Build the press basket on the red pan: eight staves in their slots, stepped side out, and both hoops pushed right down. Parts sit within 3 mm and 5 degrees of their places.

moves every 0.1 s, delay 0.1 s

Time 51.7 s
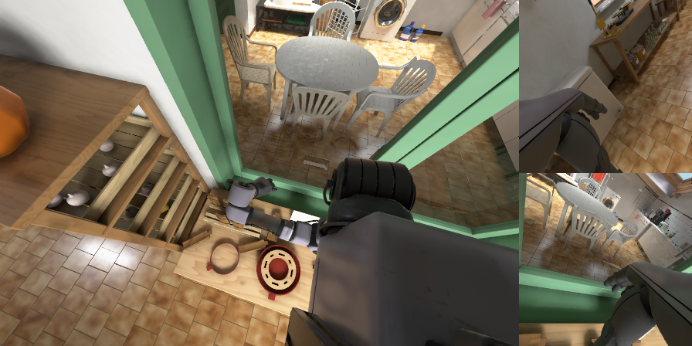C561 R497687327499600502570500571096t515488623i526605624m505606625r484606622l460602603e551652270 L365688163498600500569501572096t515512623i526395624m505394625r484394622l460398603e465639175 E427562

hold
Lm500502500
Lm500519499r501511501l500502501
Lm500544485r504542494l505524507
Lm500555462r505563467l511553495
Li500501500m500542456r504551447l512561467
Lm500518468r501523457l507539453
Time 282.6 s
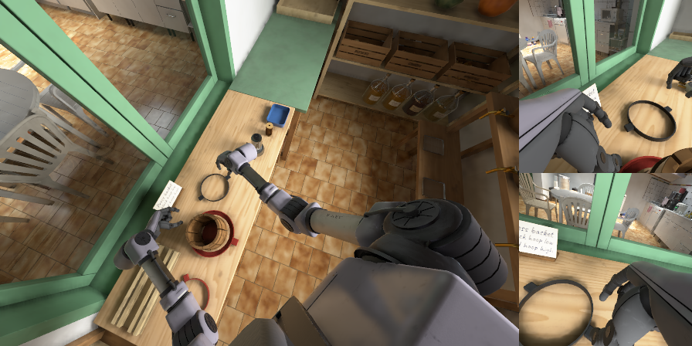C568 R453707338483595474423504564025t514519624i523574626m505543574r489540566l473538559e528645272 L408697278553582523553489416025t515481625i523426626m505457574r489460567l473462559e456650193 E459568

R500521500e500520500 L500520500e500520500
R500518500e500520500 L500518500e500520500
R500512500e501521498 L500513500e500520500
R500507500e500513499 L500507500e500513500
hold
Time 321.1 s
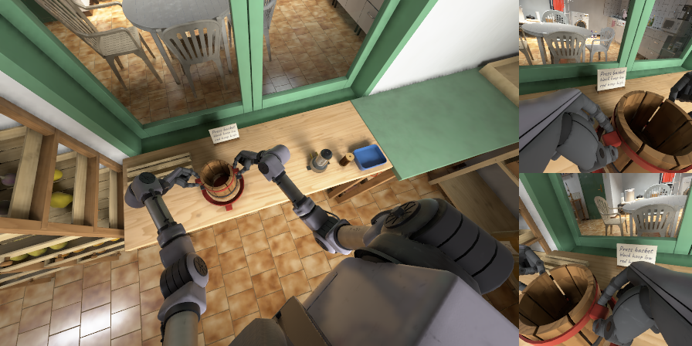C569 R479682323445573459454514587010t515529624i522564625m505545563r488543556l472540551e563653254 L434682309567575499516485403010t514471624i522436625m505455563r488457556l472460551e457630226 E459568

Rt500500499 Lt501500500
Rt500498500i500502500 Lt500502500i500498500
Rt501492500i501507500m500499503r500499503l500499502 Lt501508500i501493500m500501503r500501503l500501502
Rt500488500i501512500m500499507r500499505l501498505 Lt500512500i501488500m500500506r500501505l500501504
Rt500492500i501509500m500498507r500499505l501497506 Lt500508500i501491500m500500506r500501505l500501504
Rt500497500i501503500m500500506r500499506l500499505 Lt500503500i500497500m500500506r500501505l500501505
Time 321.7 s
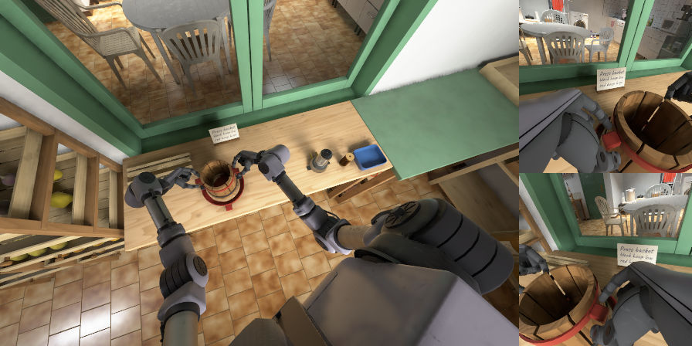C569 R479682323445573459453514587024t515519624i523574625m505544568r488542559l473538554e563653254 L435682309567575499516485402024t515480625i523426625m505456567r488458560l472461554e457630226 E459568

Rt500501500i500499500m500500504r500499505l500500504 Li500502500m500501505r500501505l500501504
Ri500498500m500501503r500499504 Li500502500m500501504r500502504l500501504
R501498500m500500502 L499498499l500501502
R503495501r500499501 L498496499
R507489501m500500501 L495491498m500500501
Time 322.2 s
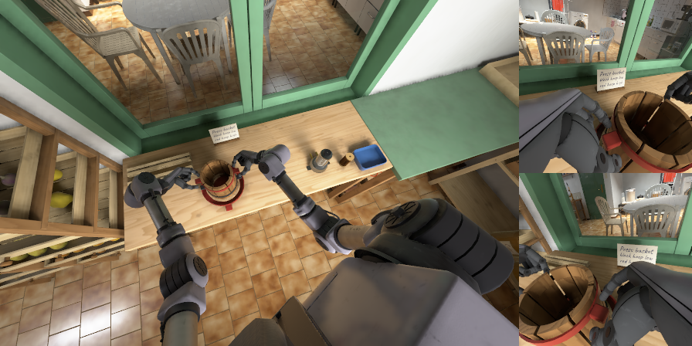C569 R479682323445573459453514587025t515519624i523574625m505544574r489540565l473538559e563653254 L434681309567575499516485402025t515481624i523426625m505457574r489460566l473462559e457630226 E459568

R512482502 L492485497
R519475500 L491479492
R526469497 L491473487
R533468493 L492470481
R537469490 L493468476
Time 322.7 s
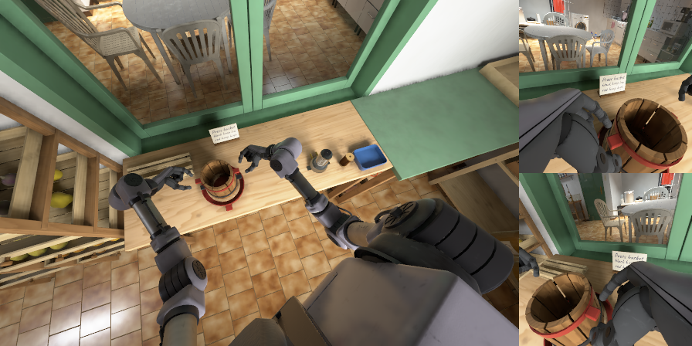C569 R489669323445573459454514587025t515519624i523574625m505544574r489540566l473538559e573653257 L430670304566575499516485402025t515481624i523426625m505457574r489460566l473462559e457632223 E459568

R536476488499500500500 L496473475
R531485488 L498481477
R520493491 L498489483
R510498495 L498495491
R503500498 L498499496
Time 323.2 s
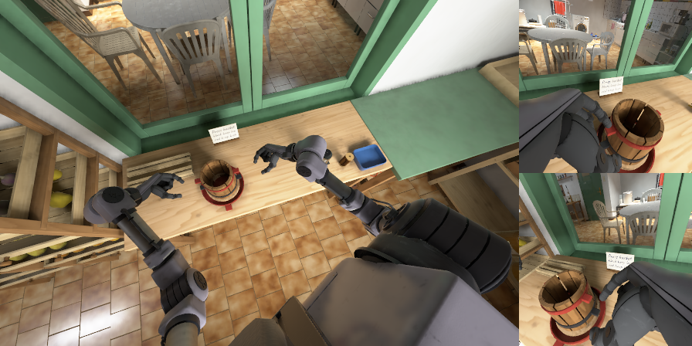C569 R505660318445573459454515587025t515519624i523574625m505544574r489540566l473538559e602644263 L428659293566575499516485402025t515481624i523426625m505457574r489460566l473462559e456637216 E459568

hold
hold
hold
hold
hold
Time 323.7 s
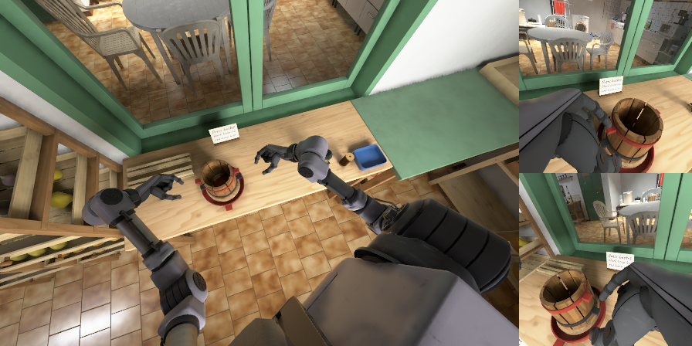C569 R506660317445572459454515587025t515519624i523574625m505544574r489540566l473538559e604643263 L428659292567575499516485402025t515481624i523426625m505457574r489460566l473462559e456637215 E459568

hold
hold
hold
hold
hold
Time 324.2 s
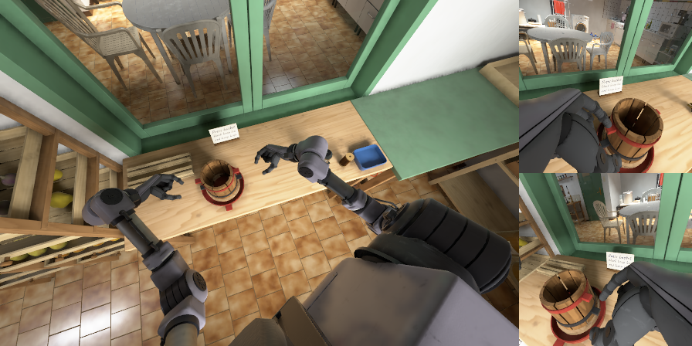C569 R506660317445572459454515587025t515519624i523574625m505544574r489540566l473538559e604643263 L428659292567575499516485402025t515481624i523426625m505457574r489460566l473462559e456637215 E459568

done
